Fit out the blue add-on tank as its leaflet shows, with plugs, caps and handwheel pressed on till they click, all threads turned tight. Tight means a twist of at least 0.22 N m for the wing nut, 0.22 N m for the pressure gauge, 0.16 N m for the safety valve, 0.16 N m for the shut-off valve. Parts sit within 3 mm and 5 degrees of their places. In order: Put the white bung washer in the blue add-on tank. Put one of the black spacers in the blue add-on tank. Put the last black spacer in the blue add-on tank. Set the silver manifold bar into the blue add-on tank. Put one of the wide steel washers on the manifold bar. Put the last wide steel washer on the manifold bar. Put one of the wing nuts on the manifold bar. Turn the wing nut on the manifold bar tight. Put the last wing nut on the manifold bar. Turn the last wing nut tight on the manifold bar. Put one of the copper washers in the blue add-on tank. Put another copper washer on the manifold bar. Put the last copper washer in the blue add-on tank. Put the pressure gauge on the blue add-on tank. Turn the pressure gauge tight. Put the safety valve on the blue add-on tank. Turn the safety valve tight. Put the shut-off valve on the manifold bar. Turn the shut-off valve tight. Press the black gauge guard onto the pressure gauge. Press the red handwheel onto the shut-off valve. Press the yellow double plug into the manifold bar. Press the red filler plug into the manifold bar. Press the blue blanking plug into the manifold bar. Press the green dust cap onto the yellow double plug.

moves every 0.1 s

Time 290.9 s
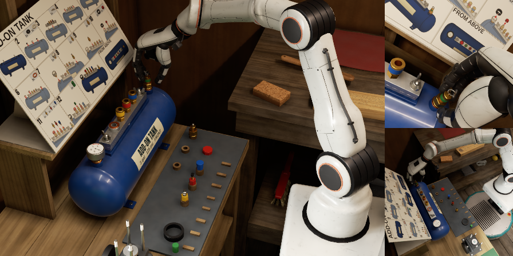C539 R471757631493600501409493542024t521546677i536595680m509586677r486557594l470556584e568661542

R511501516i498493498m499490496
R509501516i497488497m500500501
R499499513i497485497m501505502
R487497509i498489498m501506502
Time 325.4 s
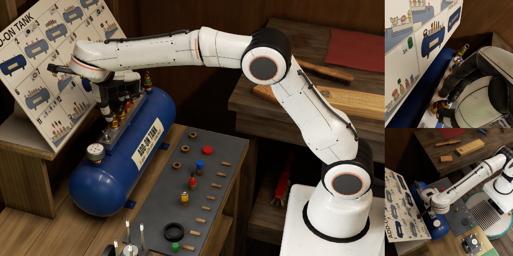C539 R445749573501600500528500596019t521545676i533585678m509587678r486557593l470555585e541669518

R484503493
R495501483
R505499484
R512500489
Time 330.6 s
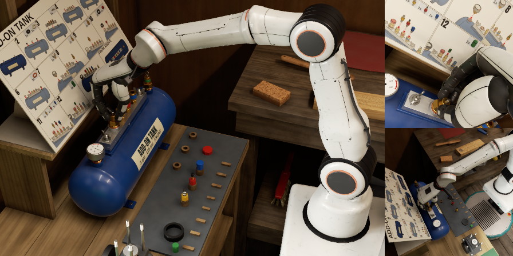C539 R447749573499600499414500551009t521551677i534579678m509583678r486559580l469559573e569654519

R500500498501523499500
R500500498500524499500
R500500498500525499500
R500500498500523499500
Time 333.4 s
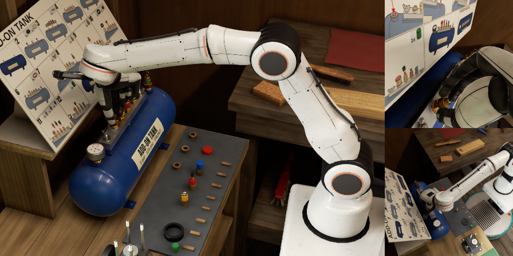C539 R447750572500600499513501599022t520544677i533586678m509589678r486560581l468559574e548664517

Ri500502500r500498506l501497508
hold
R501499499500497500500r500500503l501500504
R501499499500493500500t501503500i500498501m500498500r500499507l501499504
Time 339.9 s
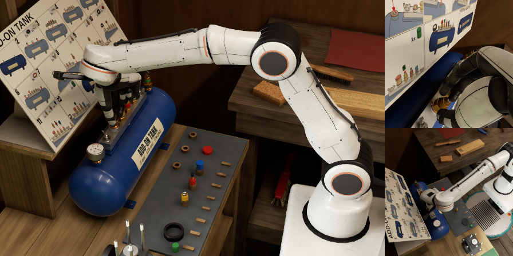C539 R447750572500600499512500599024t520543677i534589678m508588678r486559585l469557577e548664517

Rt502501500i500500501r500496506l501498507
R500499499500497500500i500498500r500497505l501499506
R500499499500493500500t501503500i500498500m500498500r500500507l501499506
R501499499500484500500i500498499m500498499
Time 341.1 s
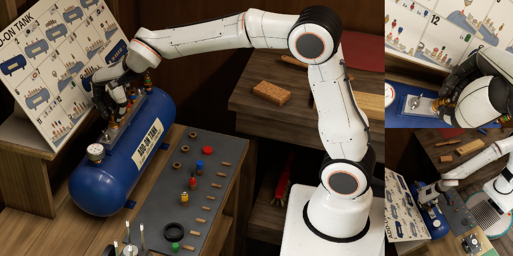C539 R447750572502600500420501560012t522550676i533583677m509583677r486558585l469558577e567654518

R500499500500478501500t500502499i500499500m500499500r500501496l500501497
R501499500500479502500t499501500i500501501m500500501r499502498
R501499500499479501500t499501500i500502501m500501501r499501500l501500500
R501499500499479501500t498498501i500503501m500503501r500499506l501498505
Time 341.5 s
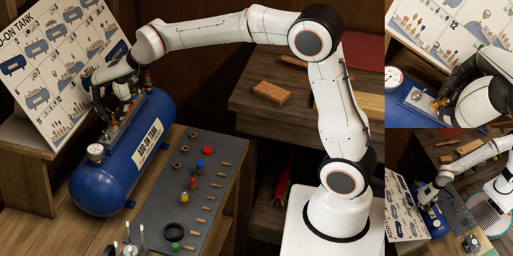C539 R447750573501600501405501531014t522549676i533584678m509584678r485560583l470558575e568654520

R500499499499479501500l500498505
R501499499499478501500t499498500
R501499499498479500500t499503500i500497500m500497500r500499507l501499506
R501499499498486500500t500506500i500495500m500495500l501499505
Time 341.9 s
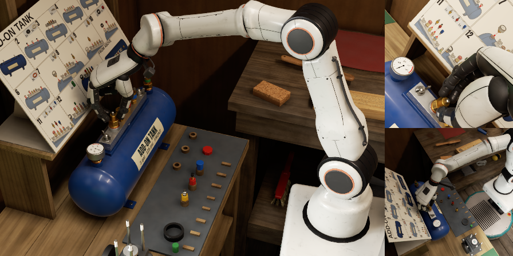C539 R447749573500600501400500500015t521548677i533584678m509584678r486557591l470555583e566656525

Rt500505500i500495500m500495500
Rt500499500i500495500m500495500
Ri500499500m500495500
Ri500500499m500494499
Rm500493499
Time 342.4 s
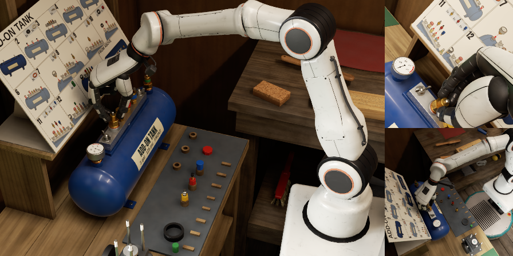C539 R447749573500600500400500499012t521547677i534582679m509579679r486557594l470555585e565657526

Rt502515496i499491497m500493496r500500498l500500499
Rt503527491i498485496m499488493r500500496l501500496
Rt504536486i496481494m499483490r500500496l501501496
Rr500500496l501501496
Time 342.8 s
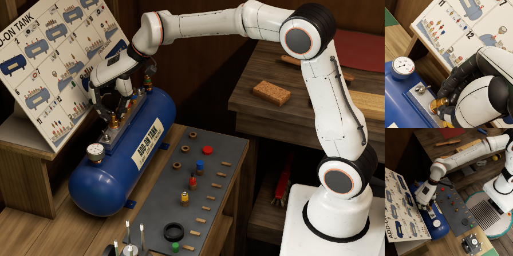C539 R447749573500600500400500499007t521550676i534580678m509578678r486557590l470556581e565657526

Ri496482493m499483491r500500496l501501496
R501500496500502500500r500500496
R501500496500510499500r500501496l500501497
R501500496499519499500r500501496l500501497
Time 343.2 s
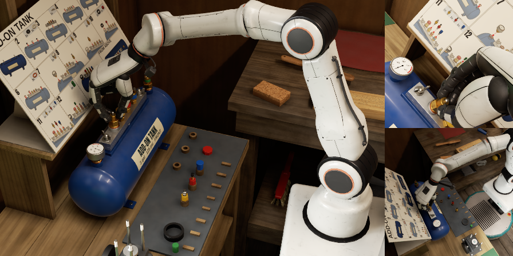C539 R447749573499600501400499505007t521550676i535579678m510579679r486557585l470557577e566656524

R501500496499523499500
R502501497500523499500t506535486m498482490r499501496l500501497
R502501497500523499500
R501501497500522499500t510534486m498480489r499502498l500501498
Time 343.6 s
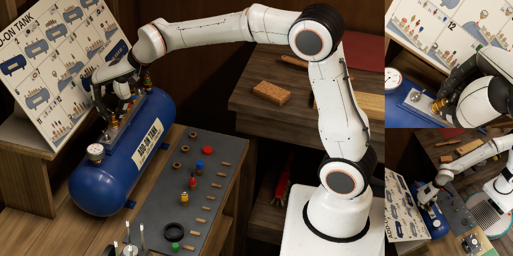C539 R447749573499600499408499539006t516551676i535577678m510580679r486558581l469558573e569654520

R501501497500522499500
R501500497500523498500t514534487r500502499l500501499
R501501497500525498500
R501501498500526499500t516533487m496477488
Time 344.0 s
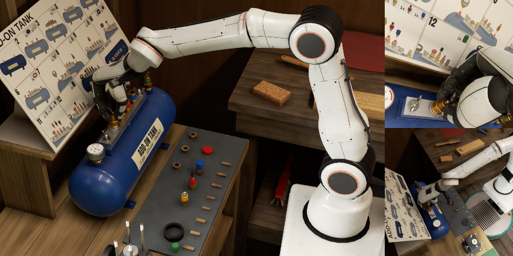C539 R447749573499600499427500568005t513552675i535575677m511582680r486560580l469559572e568654517

R502500498500527499500t518533487
R501500498500525498500
R501500499501514498500t521532487
hold
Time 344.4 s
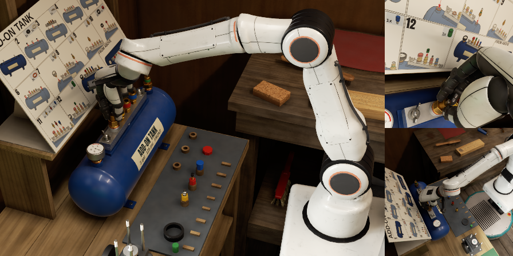C539 R447750573499600500451499587003t511553675i534574677m508581679r486560580l469559572e564655516

Rt523533487m499477488
hold
R501500499499504499500t524533487i495486494
R501500499499512499500
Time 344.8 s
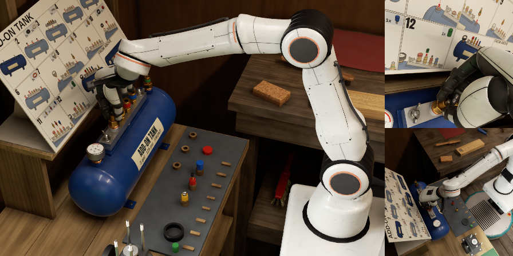C539 R447750573499600500453499588003t512553675i534575677m507580679r486560580l469559572e563656516

R502500499499519499500t526533486
R502500499500521499500
R502500498500518499500
R503500498499511499500
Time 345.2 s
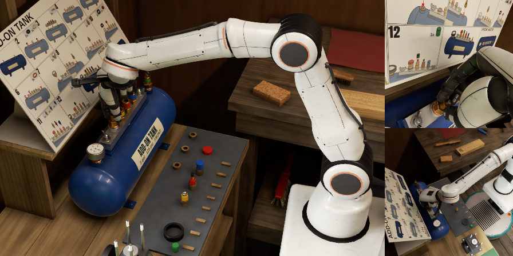C539 R446750573499600501477499597003t509554674i534574677m507581680r486560580l469559572e558658516

hold
R503500499499503498500
hold
R503500498t530533486i496486493m500476486
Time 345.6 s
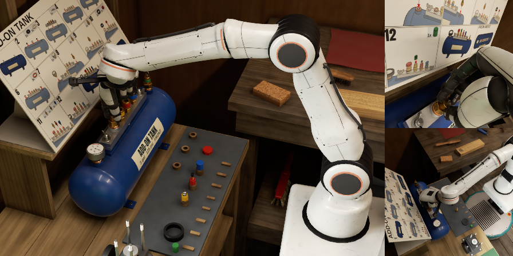C539 R446750573498600501480499598002t508554674i533573677m507581680r486560580l469559572e557658516

Rt516521494i497491496m500485493
R501499499t503503500i499498500m501499500
R499499501t499498500i499499500m502505502
R498498500t499497500i499499499m501506502
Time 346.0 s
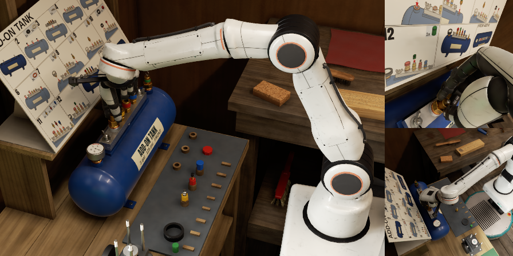C539 R447750573499600500481500598003t508553675i534576678m506578678r486560580l469559572e556659516

R499494499t500498500i499501499m500506501
R501485498t501498500i500502499m500505500
R505478494t506493500i501510500m501507499r500499502l501498503
R514478482500503500500t509492501i500513500r500499505l500498505
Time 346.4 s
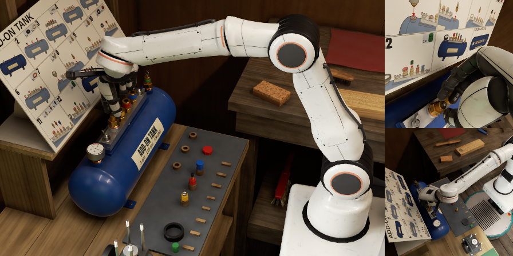C539 R447744572500600500482500598012t509549675i534579677m507586679r486560580l469559573e558658516

R524488470500505500500t510497502i500508501m502501499r500496507l501497508
R530502461500507500500t507495501i499507501m501504499r500498509
R533515458500509499500t504491501i500510501m501509500r500500505l501500504
R533523458500511499500t502485500i500515500m501515500r500501505l501500502
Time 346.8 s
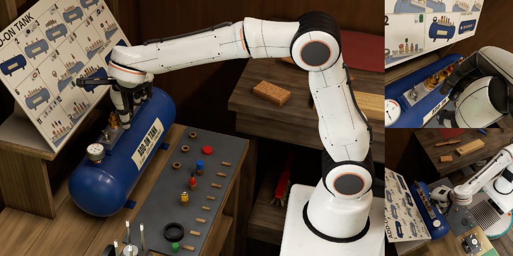C539 R459744557499600500492500600030t520541676i534592678m508593678r486557590l469556581e567654510

R532526460499511499500t501483500i500517500m500517500r500500503l500500502
R532530461499512499500t501484500i500516500m500515500l500500502
R531532462499513498500m500510500r500499502l500500502
R529535464499512498500
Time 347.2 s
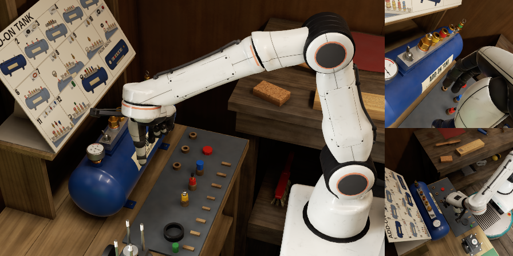C539 R472756541499600501511500599069t521521676i534612678m509612678r486557593l469556583e571652506

R528538465499512499500l501499501
R527541467499512499500
R524543470499512499500
R521545474499511499500
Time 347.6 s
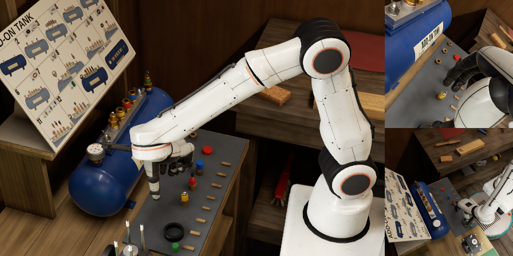C539 R484774527499600501529499596072t521519676i534613678m509613678r486557594l470555584e567654503

R518546478499510499500
R513542484499507499500
R509536489499505500500
R506527494499503500500
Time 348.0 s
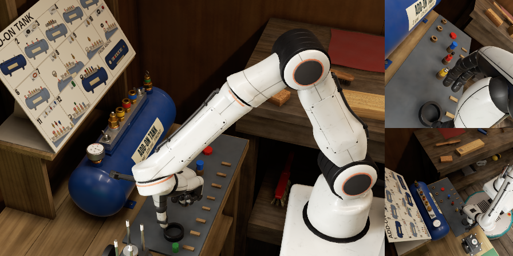C539 R489792520500600501540499592072t521519676i534613678m509613678r486557594l470555584e556658499

R503518497499502500500
R502513498499502500500
R502510498
R501504499
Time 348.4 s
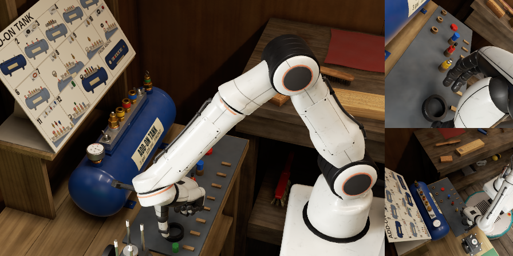C539 R490799519500600500543500590072t521519676i534613678m509613678r486557594l470555584e552661498

hold
hold
hold
R500507499
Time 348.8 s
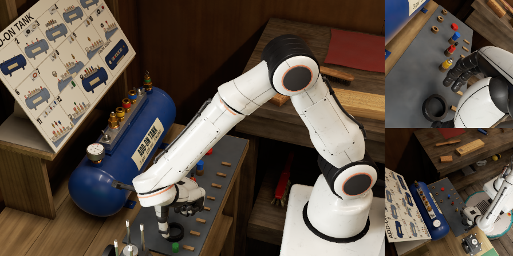C539 R490800519500600500543500590072t521519676i534613678m509613678r486557594l470555584e552661498

R500514499
R501516499
R501512499t500503500i500497500m500497500
R501510499t500506500i500495500m500495500
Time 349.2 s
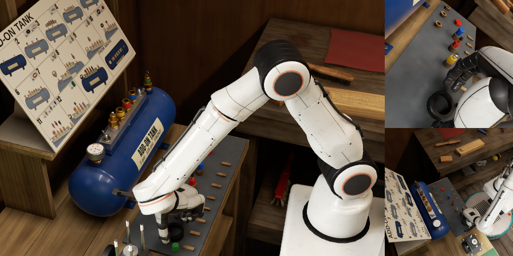C539 R490806519500600500543500590070t521521677i534612678m509612678r486557594l470555584e548663498

R500509499i500495500m500495500
Rt500504500i500495500m500495500
R501501499t500504500i500495500m500495500
Ri500495500m500495500
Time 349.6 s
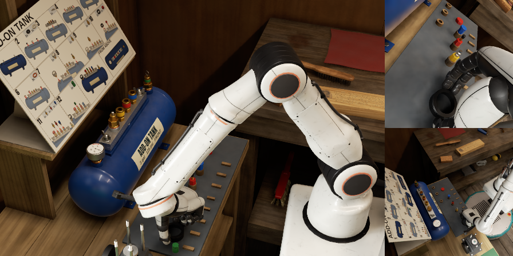C539 R490808519500600500543500590057t521527677i534605678m509605678r486557594l470555584e546664498

R501500499t500504500i500495500m500495500
R501500499t500504500i500495500m500495500
Rt500504500i500495500m500495500
Rt500502500i500499500m500499500
Rt501510498i499496499m500496498r500501497l500501498
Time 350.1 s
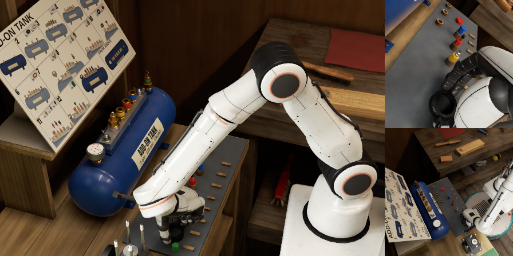C539 R490808519500600500543500590051t521528677i534601678m509600679r486557594l470555584e546664498

R501499499t501517497i499493498m500493497r500500496l501500496
R500495499t501519496i499492498m500492497r500500496l501501496
R500490499t501519496i499490498m500491497r500500496l501501496
R500484499500499500500r500500496l501501496
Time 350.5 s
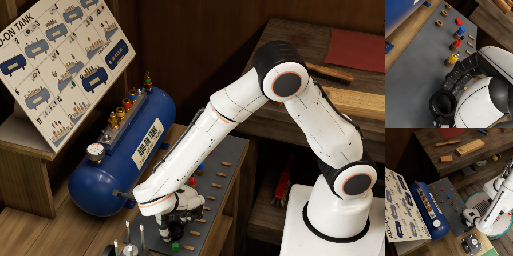C539 R490806519500600500543500590049t522530676i534601678m509600677r486557589l470556580e548663498

R500478499500497500500r500500496
R499470500500495500500r500501496l500501497
R496461501500493500500m500491498r499501496l500501497
R492452503500489500500
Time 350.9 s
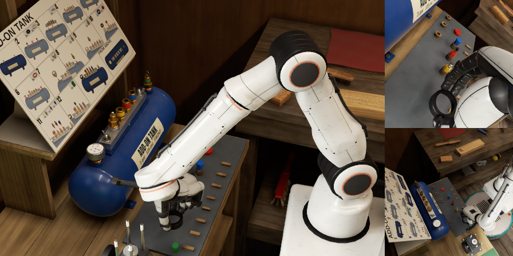C539 R489793519500600499536501593048t522530676i534600678m509600677r486557584l470558575e557658499

R487445505501485500500r499501497l500501497
R482445508501483500500
R476447511501481500500
R468450515501480500500r500502499l500501499
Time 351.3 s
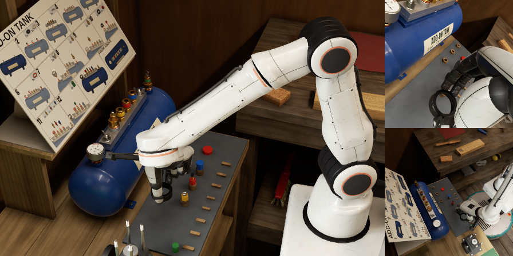C539 R481769523500600499510501599048t522530676i534600678m509600678r486558581l469559573e572652502

R463455518501480500500
R459463520500480500500
R455469522500481500500r499502499
R451476523501482501500
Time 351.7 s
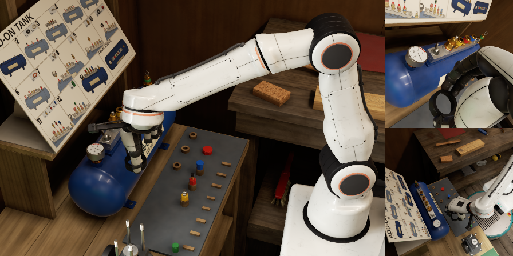C539 R463752532502600499480502598048t522530676i534600678m509600678r486560580l469560572e572652505

R449482524501483502500
R455491522501487502500
R461496520501490502500
R472502513500494502500
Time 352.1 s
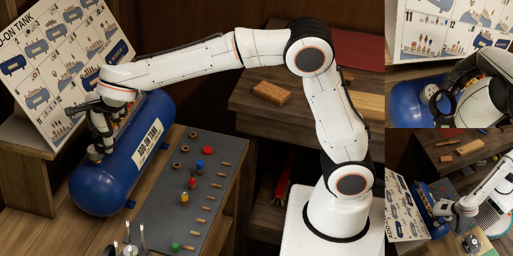C539 R443747543502600499460501591048t522530676i534600678m509600678r485561580l469560572e561656508

R481505508500497502500
R491505504501499502500
hold
hold
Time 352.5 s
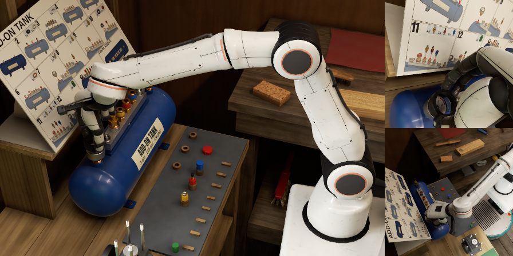C539 R438749545501600500457501590048t522530676i534600678m509600678r485561580l469560572e557658509

R501500498500500502500
hold
hold
R500501499
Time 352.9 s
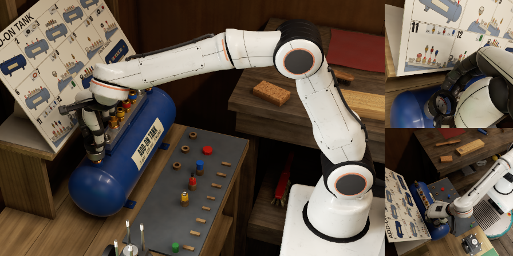C539 R438749545500600500457500590048t522530676i534600678m509600678r485561580l469560572e557658509

R500503499
R500504498
R500506498
R501507499
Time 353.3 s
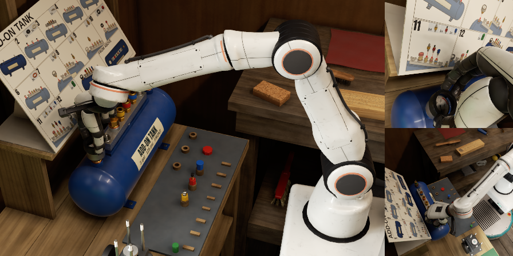C539 R437751545500600500457500590048t522530676i534600678m509600678r485561580l469560572e556658509

R501507499
R501504499
hold
hold
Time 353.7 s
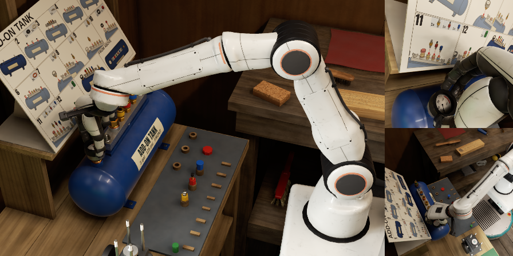C539 R437753545500600500457500590048t522530676i534600678m509600678r485561580l469560572e556658509

hold
R501503498t502528494i498486497m499486496
R501506498t502534491i498483496m499484494
R501508499t502535490i498482496m499483494
R501508499t502536490
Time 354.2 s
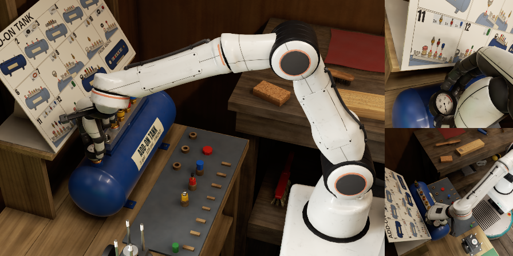C539 R437755545500600500457500590047t521531676i534600678m508599678r485561580l469560572e555659509

R501509498
R501512498
R501515498
R501518498
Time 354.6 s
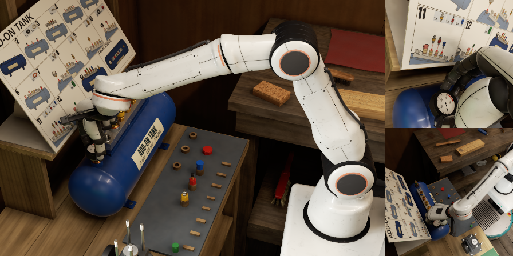C539 R437756545499600500457500590047t520531676i534599678m508599677r485561580l469560572e555659509

R501518498
hold
hold
R502509498
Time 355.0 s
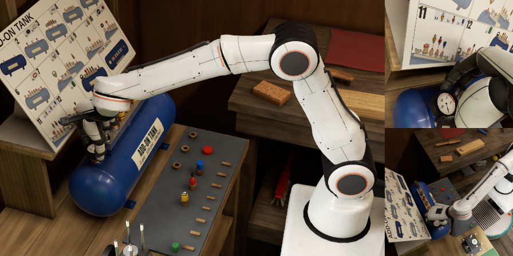C539 R437756545499600500457500590047t520530676i534598677m508598676r485561580l469560572e555659509

R502502498
R502499498
R502496498
hold
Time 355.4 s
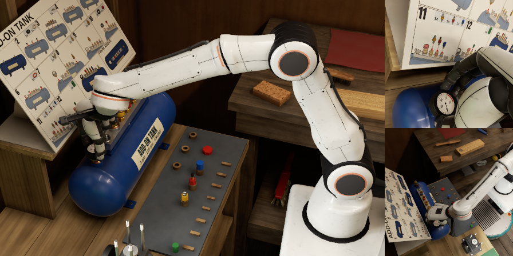C539 R437756545500600500457500590047t520531676i534599678m508599677r485561580l469560572e555659509

hold
R501498499t503527494i498487497m500487496
R500498499t501509499i499495499m500495499
Rt500499500i500501500m500501500
R500496499
R501488499i500501500m500501500
